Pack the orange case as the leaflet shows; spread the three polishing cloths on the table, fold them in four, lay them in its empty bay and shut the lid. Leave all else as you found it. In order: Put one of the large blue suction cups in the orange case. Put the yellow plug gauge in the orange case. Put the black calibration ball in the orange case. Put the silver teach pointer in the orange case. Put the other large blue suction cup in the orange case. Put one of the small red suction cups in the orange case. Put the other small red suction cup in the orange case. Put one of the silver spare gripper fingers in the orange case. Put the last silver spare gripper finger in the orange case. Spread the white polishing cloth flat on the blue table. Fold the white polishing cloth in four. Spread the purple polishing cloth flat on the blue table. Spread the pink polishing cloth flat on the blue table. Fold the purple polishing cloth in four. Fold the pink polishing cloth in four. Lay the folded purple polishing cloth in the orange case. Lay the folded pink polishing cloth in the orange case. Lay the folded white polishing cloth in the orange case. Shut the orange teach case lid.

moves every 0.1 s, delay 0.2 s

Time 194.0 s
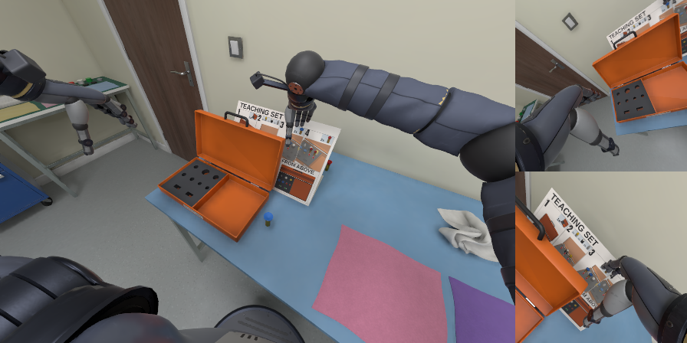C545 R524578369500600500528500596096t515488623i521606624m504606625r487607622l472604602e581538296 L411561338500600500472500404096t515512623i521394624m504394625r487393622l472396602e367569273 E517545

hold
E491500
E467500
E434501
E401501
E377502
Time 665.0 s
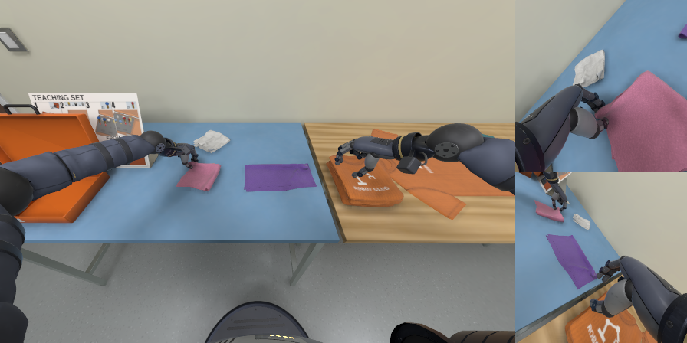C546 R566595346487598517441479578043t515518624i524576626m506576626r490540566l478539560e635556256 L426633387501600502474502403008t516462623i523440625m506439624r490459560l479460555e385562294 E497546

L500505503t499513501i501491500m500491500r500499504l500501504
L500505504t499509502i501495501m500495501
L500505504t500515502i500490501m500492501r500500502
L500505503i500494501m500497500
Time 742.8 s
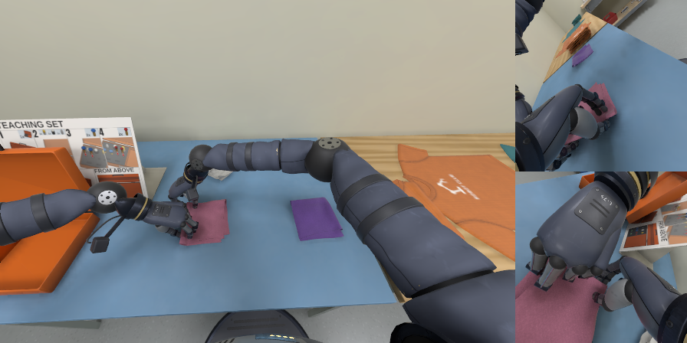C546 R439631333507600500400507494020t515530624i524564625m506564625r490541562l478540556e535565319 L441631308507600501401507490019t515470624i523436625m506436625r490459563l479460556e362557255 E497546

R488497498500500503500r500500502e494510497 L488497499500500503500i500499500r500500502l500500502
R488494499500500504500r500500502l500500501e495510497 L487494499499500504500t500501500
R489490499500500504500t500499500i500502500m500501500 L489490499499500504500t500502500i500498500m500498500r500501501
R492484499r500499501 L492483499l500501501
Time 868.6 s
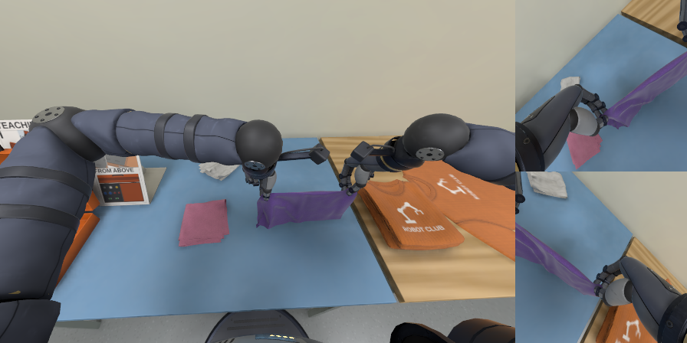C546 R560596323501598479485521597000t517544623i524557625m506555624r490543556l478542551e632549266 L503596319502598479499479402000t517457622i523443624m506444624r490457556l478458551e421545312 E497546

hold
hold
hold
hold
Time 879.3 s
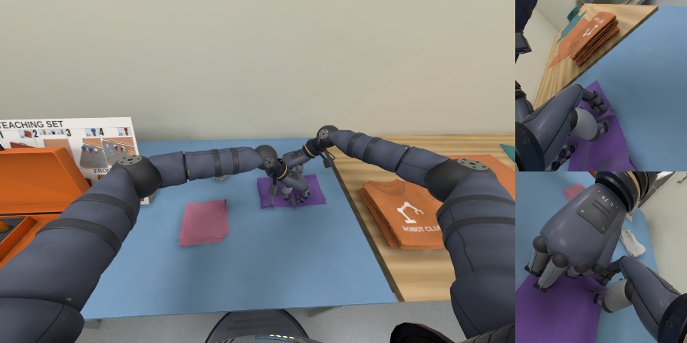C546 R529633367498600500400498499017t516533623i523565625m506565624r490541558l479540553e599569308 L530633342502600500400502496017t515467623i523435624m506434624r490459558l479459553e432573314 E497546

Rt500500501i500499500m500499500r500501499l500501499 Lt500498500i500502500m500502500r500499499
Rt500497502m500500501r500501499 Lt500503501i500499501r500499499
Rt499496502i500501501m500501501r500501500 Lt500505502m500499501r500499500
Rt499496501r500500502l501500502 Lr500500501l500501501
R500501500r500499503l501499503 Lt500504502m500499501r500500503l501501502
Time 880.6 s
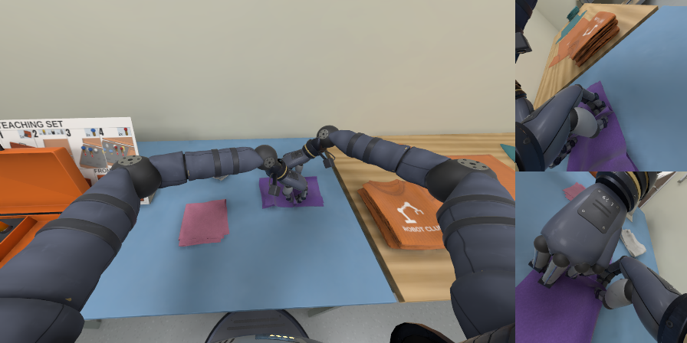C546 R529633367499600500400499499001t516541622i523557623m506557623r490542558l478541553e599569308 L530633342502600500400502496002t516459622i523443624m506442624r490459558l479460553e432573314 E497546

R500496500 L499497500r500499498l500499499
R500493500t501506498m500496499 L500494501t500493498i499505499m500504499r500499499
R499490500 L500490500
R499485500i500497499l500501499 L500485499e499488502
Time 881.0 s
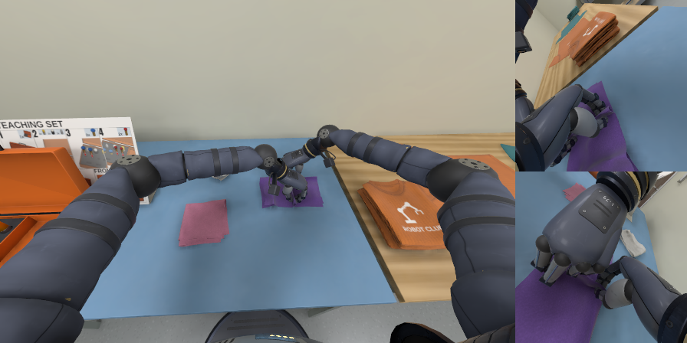C546 R529632366499600499400499499000t516542622i522557624m506557623r490543556l478541552e599569308 L529632342501600500400501495001t516459622i523443624m506443624r490457556l478458551e432572314 E497546

R500482500 L500482500t500492497i499506498m499504498
R500481500i500496499e503488499 L500481500
R500483500t500507498e501488501 L500483500
R500488500 L500488500
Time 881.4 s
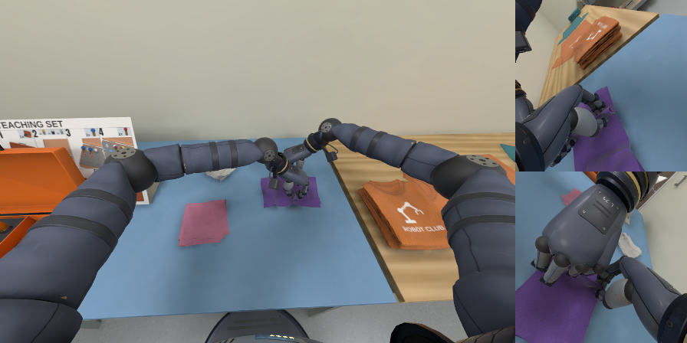C546 R529626367499600500400499499000t516542622i523556624m507556624r490543556l478542551e600567308 L529626342501600500400501495001t516459622i523443625m506443624r490457556l478458551e432568314 E497546

Rm499496499
Ri499496499
hold
Rt501508497m500495498
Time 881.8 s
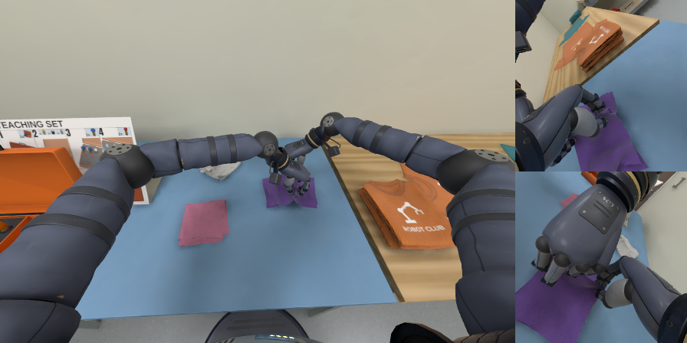C546 R529622366499600500400499499000t516542622i523556624m506556624r490543556l478542551e600563308 L529622342502600500400502495001t515459622i523443624m506444624r490457556l478458551e431566315 E497546

Ri500495499
hold
R500501501 L500501500
hold
Rt500509497
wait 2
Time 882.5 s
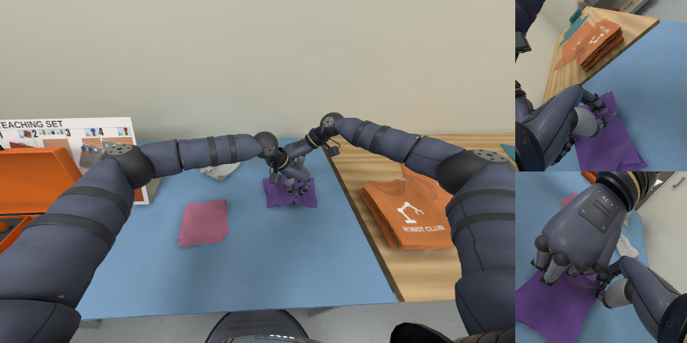C546 R529622367499600499400499499000t516541622i524555625m506556624r490543556l478542551e600564308 L529623342502600500400502495001t515459622i523443624m506444624r490457556l478458551e431566315 E497546

R500494500m500495498 L500494500
R499487500 L500487500
R499478500i499495498 L500478500
R500471499 L500471499
R500463500 L500463499500500501500
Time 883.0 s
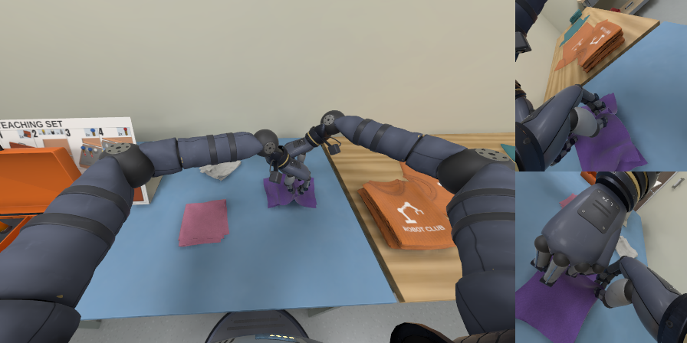C546 R529620367498600500400498499000t516541623i524555625m507556624r490543556l478542551e600562308 L529620342502600500400502495001t515459622i523443624m506444624r490457556l478458551e431565315 E497546

R499458499500500499500e499478500 L499458500e500475501
R496455499 L496455500e499472500
R491457498500501499500 L491457498500501500500
R482462496500503500500 L480462496500503500500
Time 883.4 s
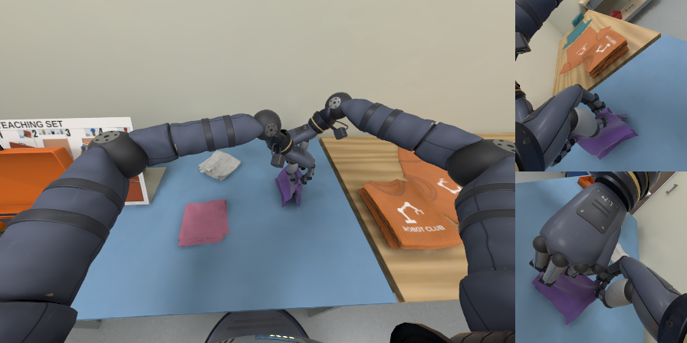C546 R528605367499600500400499499000t516541623i524555625m507556624r490543556l478542551e600556308 L529605342501600500400501495001t515459622i523443624m506444624r490457556l478458551e431557315 E497546

R473468495500504500500 L470469495500505501500
R465478494500505499500 L461478494500506501500
R461486493500506499500e484485508 L456485493500507500500e464497489
R460491492500507500500e484487507 L453491493499507500500
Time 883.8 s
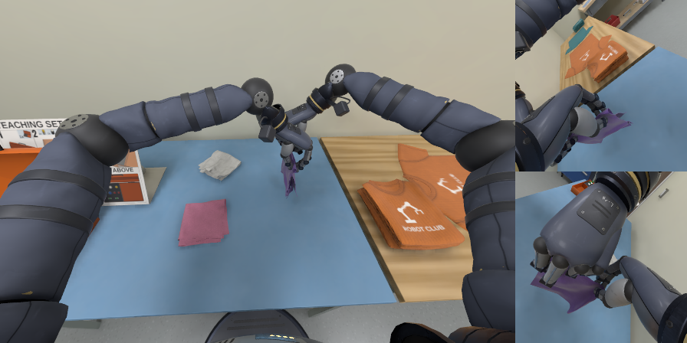C546 R521589365499600500400499503000t516541623i524555625m507556624r490543556l478542551e597548309 L522589341500600500400500499001t515459622i523443624m506444624r490457556l478458551e424549314 E497546

R460492492500507501500e483489507 L453492493499507500500
R460493492500507501500e481489507 L455494492499507501500
R460493492500507500500e478487507 L455493492500507501500
R459493492500507500500e477486506 L454493493500507500500
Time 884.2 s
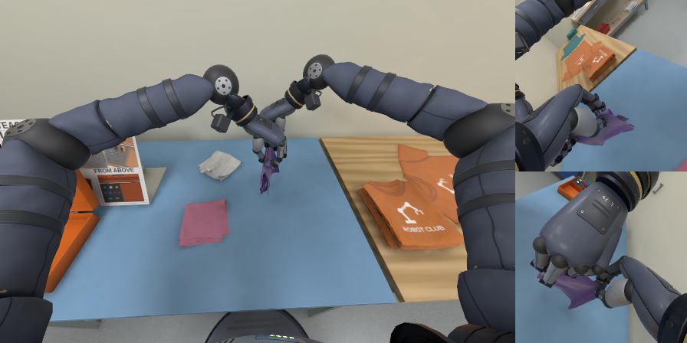C546 R505584362500600500401500512000t516541623i524555625m507556624r490543556l478542551e590543313 L503584338501600501400501509000t515459622i523443624m506444624r490457556l478458551e409549308 E497546

R458493491500507500500 L452493493499507500500
R459492492501507500500 L452493493499507500500
R459493492501507500500 L454493493499507501500
R460493492500507501500e469485503 L454494493500507501500e476500480
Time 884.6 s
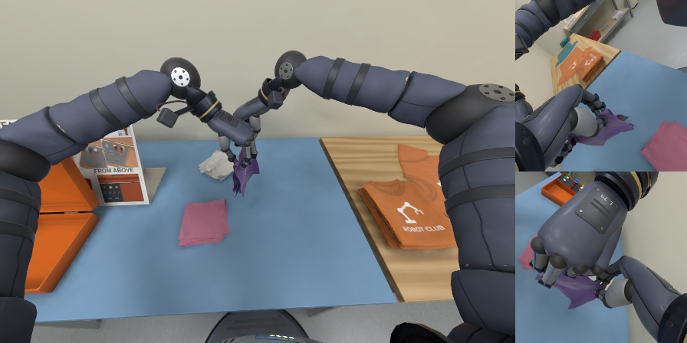C546 R487581359500600500403500523000t516541623i524555625m507556624r490543556l478542551e580537316 L483581334501600501402500519000t515459622i523444624m506444624r490457556l478458551e395551301 E497546

R460493491500507501500 L454493493500507501500e477498479
R459492491500507500500 L453493493499507500500
R460493491500507500500 L455493494499507500500
R464494493501506500500 L460494495500506501500
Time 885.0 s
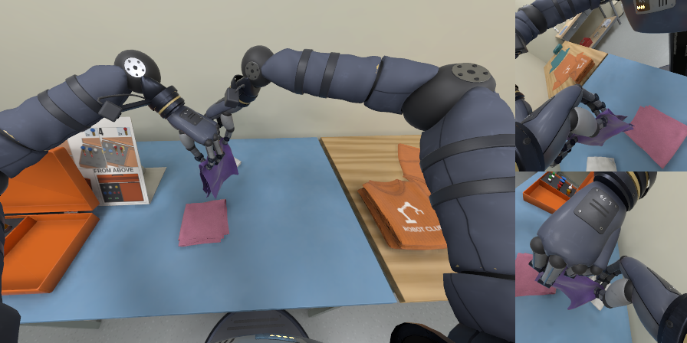C546 R470578355500600500405500533000t516541623i524555625m507556625r490543556l478542551e566531317 L463578331500600501404500529000t515459622i523444624m506444624r490457556l478458551e384551292 E497546

R470494494501505500500 L466494496500505501500
R478495495500504500500 L475496496499504501500
R485497496500503501500 L483497497499503500500
R493499498 L491499499
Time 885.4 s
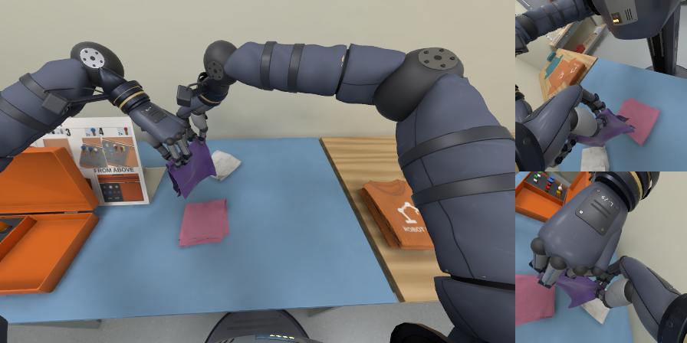C546 R455575352500600500409500541000t516541623i524555625m507556625r490543556l478542551e553527316 L446575329500600501407500538000t515459622i523444624m506444624r490457556l478458551e377553284 E497546

L497499500500500501500
hold
hold
hold
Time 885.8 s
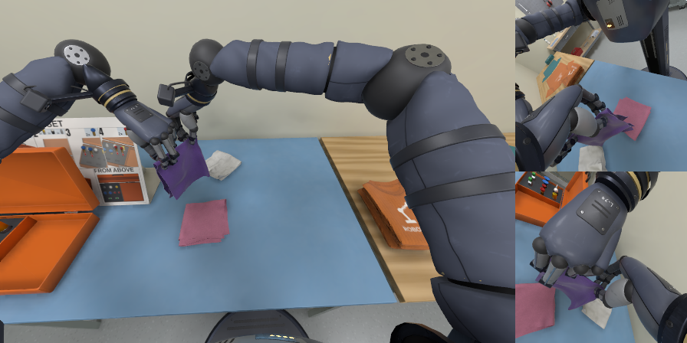C546 R450575351500600500410500543000t516541623i524555625m507556625r490543556l478542551e549526316 L440575328500600500408500540000t515459622i523444624m506444624r490457556l478458551e376553283 E497546

hold
hold
R500500500
hold
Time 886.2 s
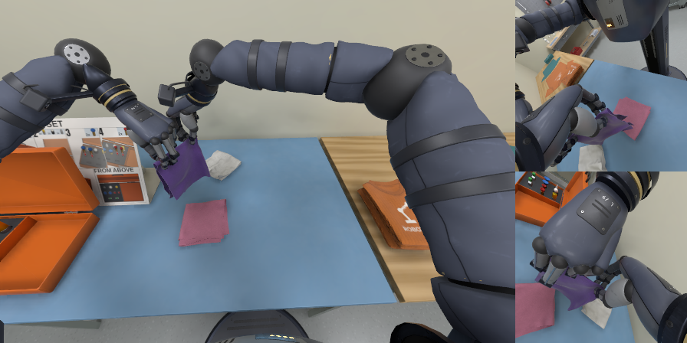C546 R451575351500600500410500543000t516541623i524555625m507556625r490543556l478542551e549526316 L440575328500600500408500540000t515459622i523444624m506444624r490457556l478458551e376553283 E497546

hold
B500500501
B500500505
B500500512
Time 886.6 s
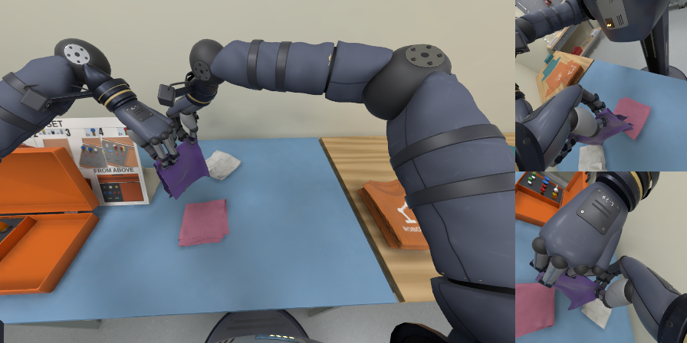C546 R450575351500600500410500543000t516541623i524555625m507556625r490543556l478542551e549526316 L440575328500600500408500540000t515459622i523444624m506444624r490457556l478458551e376553283 E497546

B500500520
L499500499 B501500527
B501500533
R499500500 L499500500 B501500539
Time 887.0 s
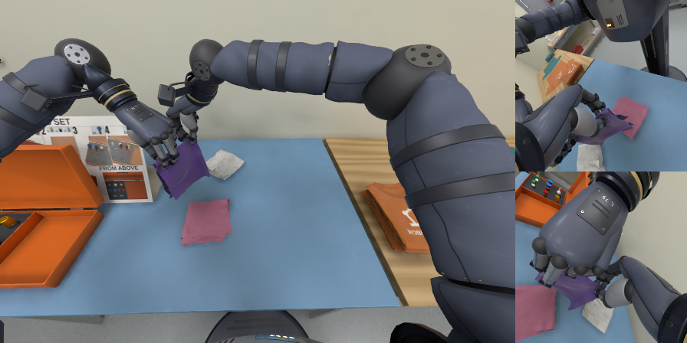C546 R450575351499600500410499543000t516541623i524555625m507556625r490543556l478542551e549526316 L440574328500600500408500540000t515459622i523444624m506444624r490457556l478458551e376553283 E497546

B500500545
R499499499 L499500499 B500500551
B501500556
B501500561
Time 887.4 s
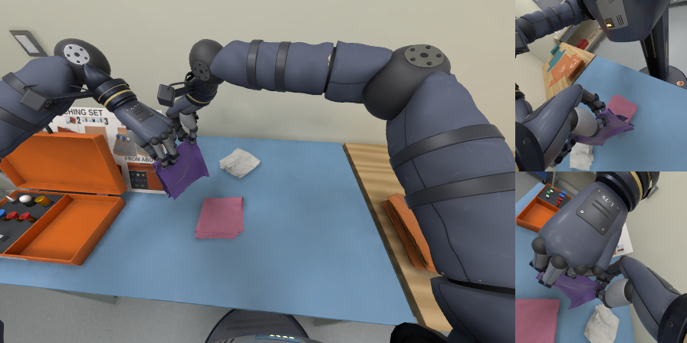C546 R450575351500600500410500543000t516541623i524555625m507556625r490543556l478542551e548526316 L440575328500600500408500540000t515459622i523444624m506444624r490457556l478458551e376553282 E497546

B501500565
B501500570
B501500574
R499500499 B501500577
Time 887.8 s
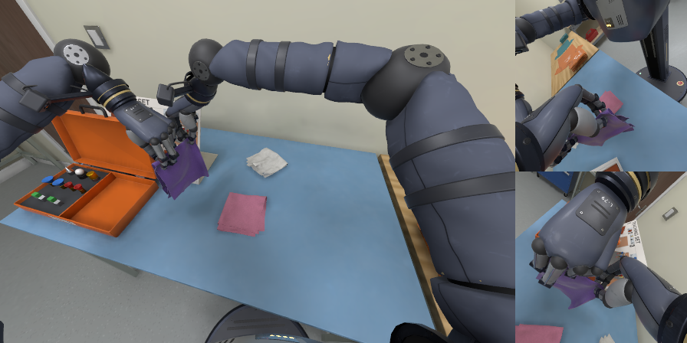C546 R450575351500600500410500543000t516541623i524555625m507556624r490543556l478542551e548526316 L440575328500600500408500540000t515459622i523444624m506444624r490457556l478458551e376553282 E497546

B502500579
B502500582
B501500584
B501500586
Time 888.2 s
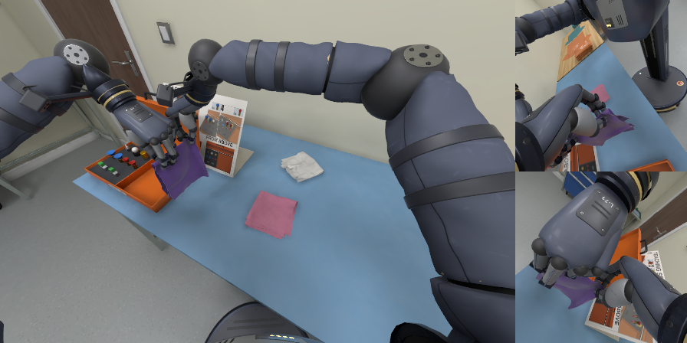C546 R450575351500600500410500543000t516541623i524555625m507555624r490543556l478542551e548526316 L440575328500600500408500540000t515459622i523444624m506444624r490457556l478458551e376553282 E497546

L499499498 B501500587
R500499499 Le498497497 B501500587
B502500587
Rm499495498 B502500586
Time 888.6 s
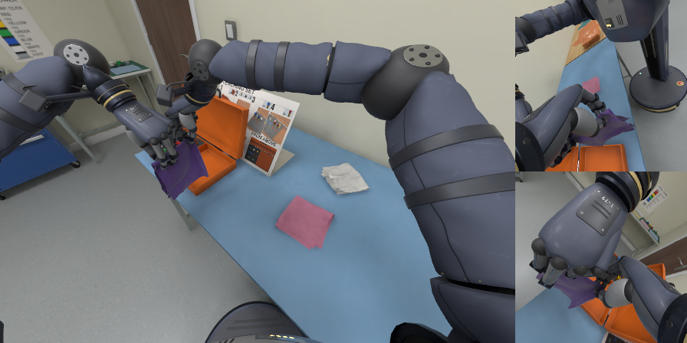C546 R450575351500600500410500543000t516541623i524555625m507555624r490543556l478542551e548526316 L440575328500600500408500540000t515459622i523444624m506444624r490457556l478458551e376553282 E497546

B501500585
B501500583
B501500581
B501500578
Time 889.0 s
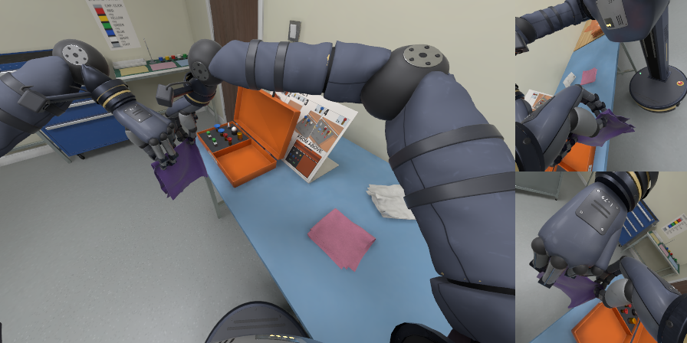C546 R450575351500600500410500543000t516541623i524555625m506555624r490543556l478542551e548526316 L440575328500600500408500540000t515459622i523444624m506444624r490457556l478458551e375552282 E497546

L501500500 B501500574
Rt500510497 B502500570
B502500566
R501500500 B501500562
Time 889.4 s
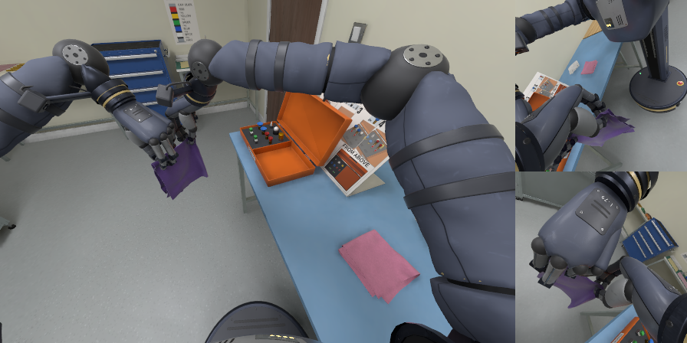C546 R450575351500600500410500543000t516541623i524555625m506555624r490543556l478542551e548526316 L440575328500600500408500540000t515458622i523444624m506444624r490457556l478458551e375552282 E497546

Ri498494498 B500500557
Rm500495497 L501499499 B501500551
B501500545
L502500501 B501500540
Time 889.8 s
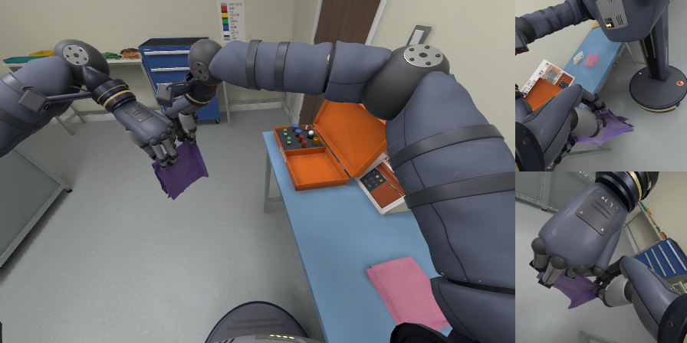C546 R450575351500600500410500543000t516542623i524556625m506555625r490543556l478542551e548526316 L440575328500600500408500540000t515458622i523444624m506444624r490457556l478458551e376552282 E497546

R502500501m500495498 B500500534
B500500527
B500500520
L501499500 B501500513
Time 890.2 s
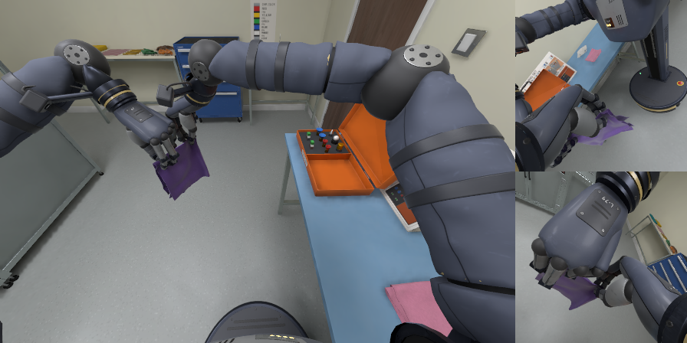C546 R450575351500600500410500543000t516542623i523555625m506555624r490543556l478542551e549526316 L440575328500600500408500540000t514458622i523444624m506444624r490457556l478458551e376552282 E497546

R502500501t501510496 B501500507
B504500502
L501500500 B512500500
B524500500
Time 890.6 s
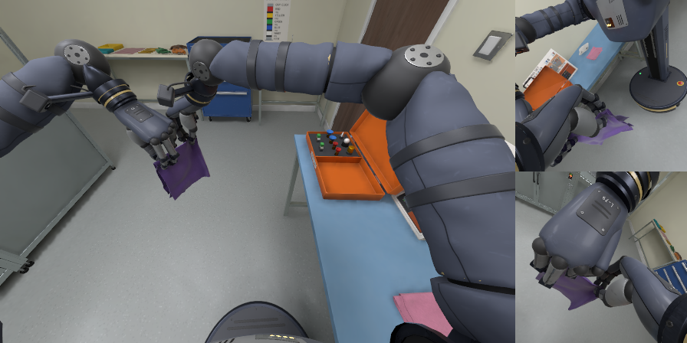C546 R450575351500600500410500543000t516542623i523555625m507555624r490543556l478542551e549526316 L440575328500600500408500540000t514458622i523444624m506444624r490457556l478458551e376552282 E497546

B536500500
B547500500
B555500500
B561500501
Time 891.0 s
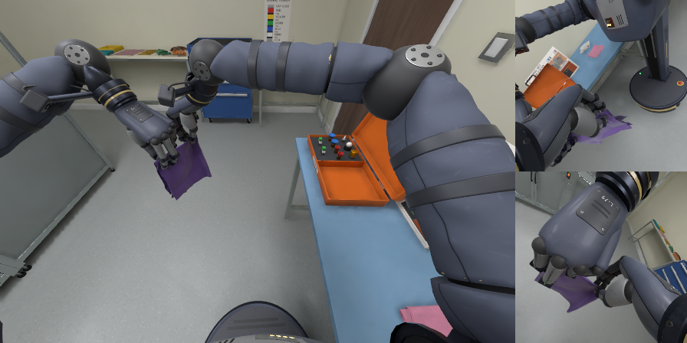C546 R450574351500600501410499543000t516542623i523555625m507555624r490543556l478542551e549526317 L440574328500600501408500540000t514458622i523444624m506444624r490457556l478458551e375552283 E497546

R500500500 B565500501
B566500501
B564500500
B560500500
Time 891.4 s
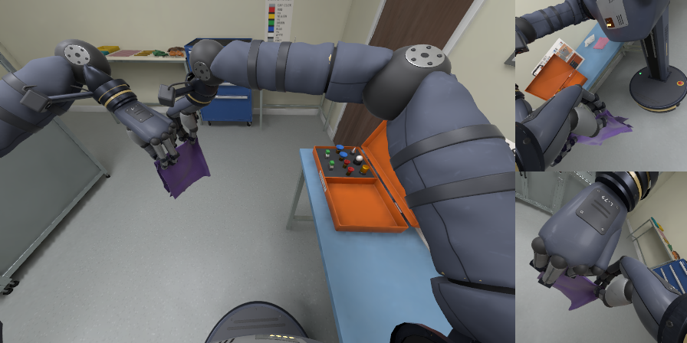C546 R450575351500600500410500543000t516542623i523555625m507555624r490543556l478542551e549526316 L440575328500600500408500540000t514458622i523444624m506444624r490457556l478458551e376552283 E497546

B554500500
B546500501
B536500500
B524500500
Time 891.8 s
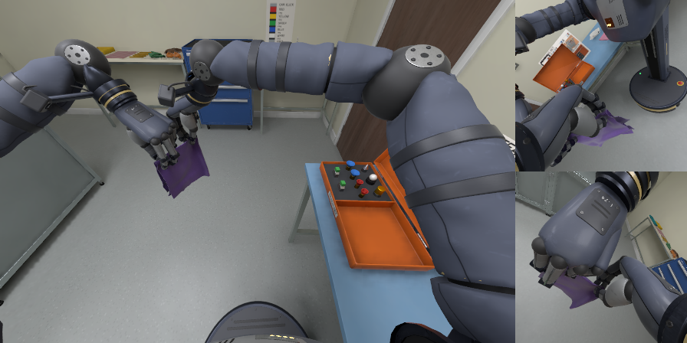C546 R450575351500600500410500543000t516542623i523555625m507555624r490543556l478542551e549526315 L440575328500600500408500540000t514458622i523444624m506444624r490457556l478458551e376552282 E497546

B511500500
B502500497
B499500490
B500500481
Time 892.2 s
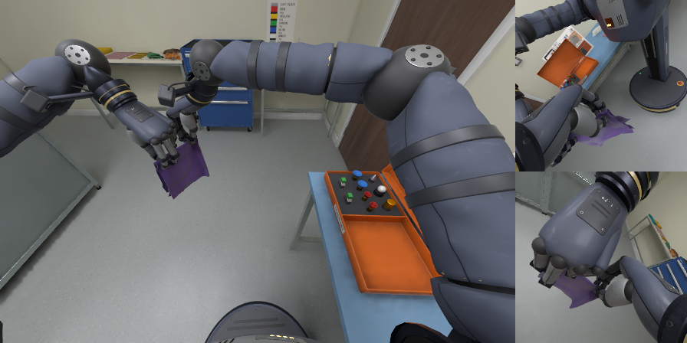C546 R450575350500600500410500543000t516542623i523555625m507555624r490543556l478542551e549526315 L440575328500600499408500540000t514458622i523444624m506444624r490457556l478458551e376552281 E497546

B501500472
R502501503 L502501503 B501500463
R502500501 B500500456
B501500449
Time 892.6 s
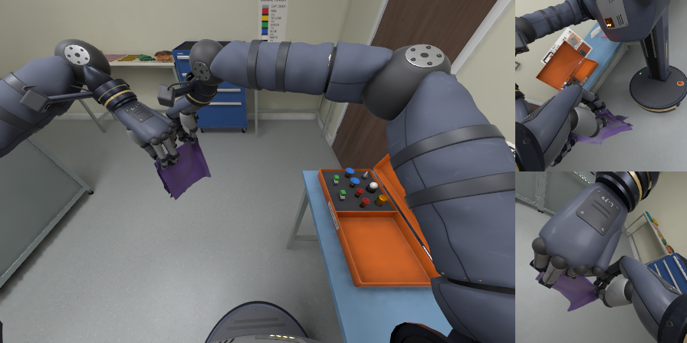C546 R450575351500600500410500543000t516542623i523555625m507555624r490543556l478542551e549526316 L440575328500600500408500540000t514458622i523444624m506444624r490457556l478458551e376552283 E497546

B501500443
R501500501 L501500501 B501500437
L501500502500501500500 B501500432
B502500427
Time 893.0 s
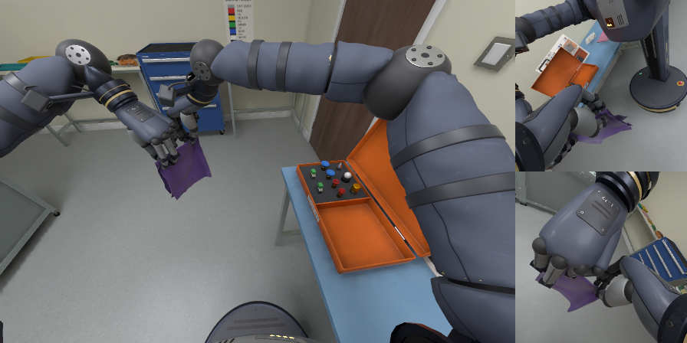C546 R451575351500600500410500543000t516542623i523555625m507555624r490543556l478542551e549526317 L441575328500600500408500540000t515458622i523444624m506444624r490457556l478458551e376552283 E497546

B502500423
B502500419
L501500499 B502500417
Re500495498 B502500416
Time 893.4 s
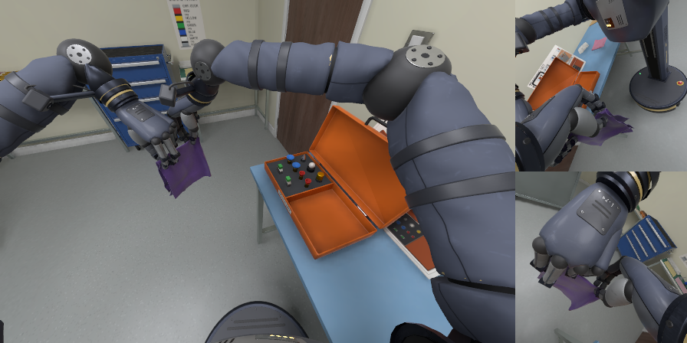C546 R451575351500600500410500543000t516542623i523555625m507555624r490543556l478542551e549526316 L441575328500600500409500541000t515458622i523444624m506444624r490457556l478458551e376552283 E497546

B501500416
R501499499 B501500415
B502500416
B502500419
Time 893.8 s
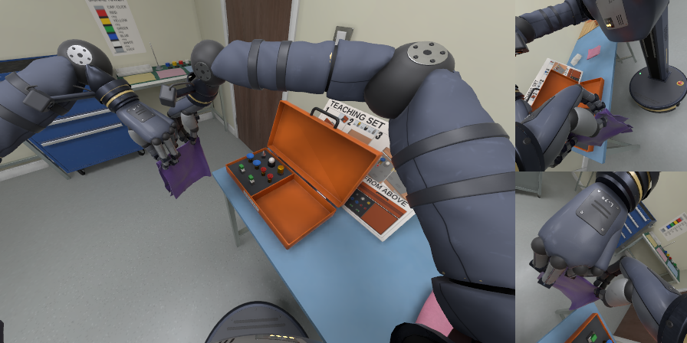C546 R451575351500600500410500543000t516542623i523555625m507555624r490543556l478542551e549525315 L441575328500600500409500541000t515458622i523444624m505444624r490457556l478458551e376552283 E497546

B502500422
B502500426
B502500431
B501500436
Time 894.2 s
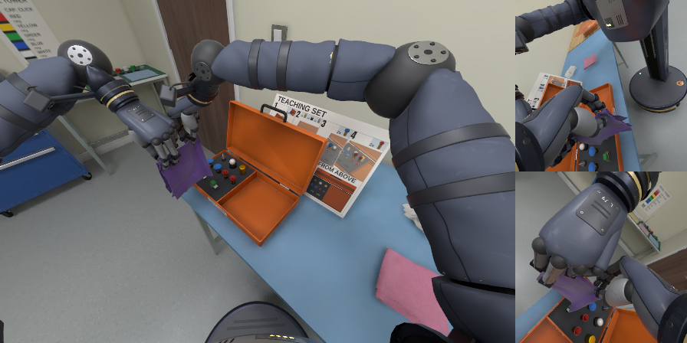C546 R451575351500600500410500543000t516542623i523555625m507555624r490543556l478542551e549525315 L441575328500600500409500541000t515458622i523444624m505444624r490457556l478458551e376552283 E497546

B501500442
R499500499 B501500449
L499499499 B501500456
B501500463
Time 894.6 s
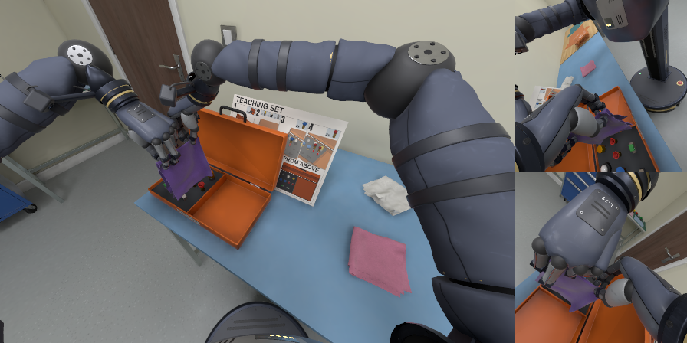C546 R451575351499600500410500543000t516542623i523555625m507555624r490543556l478542551e549525316 L441575328500600500409500541000t515458622i523444624m505444624r490457556l478458551e376552283 E497546

L499500499 B501500472
B500500480
B500500489
R498499499 L498500499500499499500
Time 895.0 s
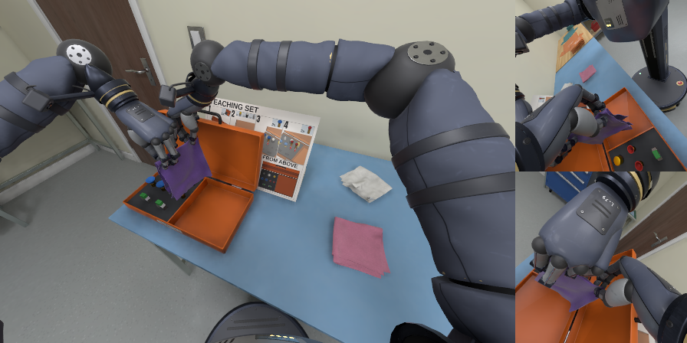C546 R451575351499600500410499543000t516542623i523555625m507555624r490543556l478542551e549525316 L441575328500600500409500541000t515458622i523444624m505444624r490457556l478458551e376552283 E497546

hold
L499500500500500500500
hold
hold
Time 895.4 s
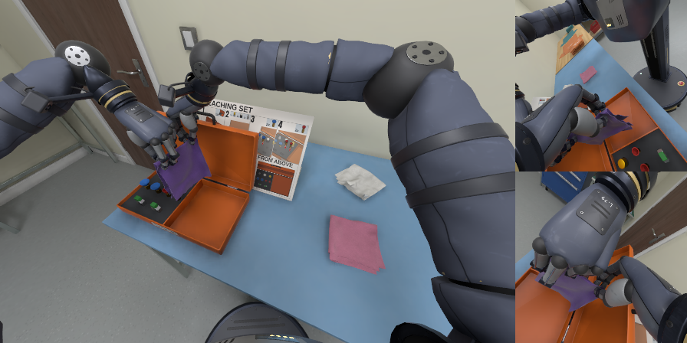C546 R450575351500600500410500543000t516542623i523555625m507555624r490543556l478542551e549525316 L440575328501600500408501540000t515458622i523444624m505444624r490457556l478458551e375552282 E497546

hold
hold
hold
hold
